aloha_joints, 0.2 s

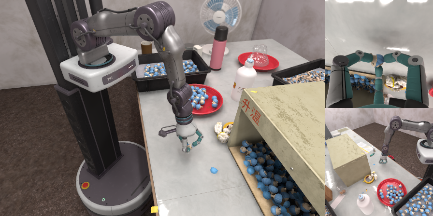R joints -1 67 98 1 -105, 489 7 48, 24 0 -97, -26 96 -6, 23, tips 0 -19 110, 15 8 110, -16 9 110. Torso joints 691. Camera 685 -454 646, -44 63 -64, 83 56 -1
[-0.014, 1.163, 1.717, 0.015, -1.828, 0.19, 0.000, -0.019, 0.110, 0.015, 0.008, 0.110, -0.016, 0.009, 0.110, 0.691]

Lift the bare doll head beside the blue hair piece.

[-0.085, 1.167, 1.743, 0.081, -2.093, 0.07, 0.000, -0.018, 0.109, 0.013, 0.007, 0.110, -0.013, 0.008, 0.110, 0.691]
